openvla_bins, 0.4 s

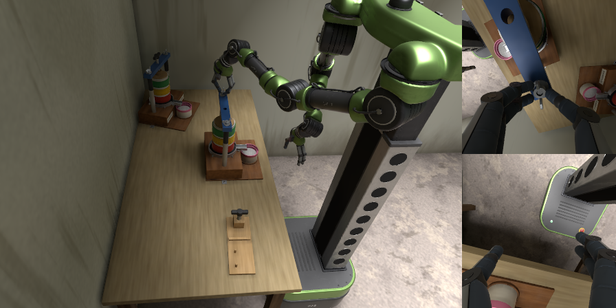R 317 1 1591, -6 73 68, 46 62 -63, 115, tips 0 -67 145, 12 65 147, -12 65 147. L -37 -304 1484, -2 70 71, -93 -28 25, 17, tips 0 18 146, 12 -16 147, -12 -15 147. Base. Camera 1135, 6 -73 -68

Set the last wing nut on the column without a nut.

128 128 128 128 128 128 233 128 128 128 128 128 128 128 128 128 134 129 126 127 127 129 161 128 156 127 128 105 128 128 103 128 128 128 128
